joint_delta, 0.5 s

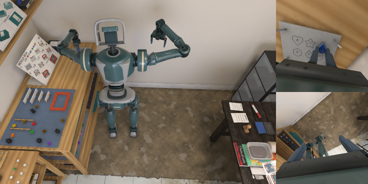R joints 147 80 -125 121 -71 103 -117, 331 -357 287, 1 1 -100, -39 -92 -1, 110. L joints 70 54 -78 60 -99 82 106, 535 459 46, 0 1 -100, 99 17 0, 23. Torso joints 389. Base. Camera -1009 -187 1402, 59 0 -81, 1 -100 0

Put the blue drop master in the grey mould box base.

L491495499491499489497478 B500500500
